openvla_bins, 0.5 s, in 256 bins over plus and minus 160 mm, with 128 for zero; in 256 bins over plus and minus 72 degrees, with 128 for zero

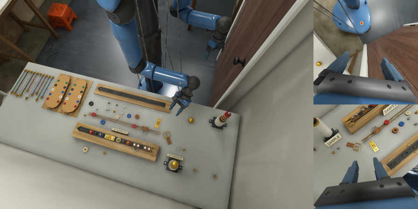R 109 38 1065, -37 68 64, -71 -65 28, 45. L 348 -325 1098, 4 35 94, 80 -57 18, 94. Base. Camera 1953, -4 -35 -94

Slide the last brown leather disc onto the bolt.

39 136 156 129 135 147 121 128 128 128 128 128 128 255 128 128 128
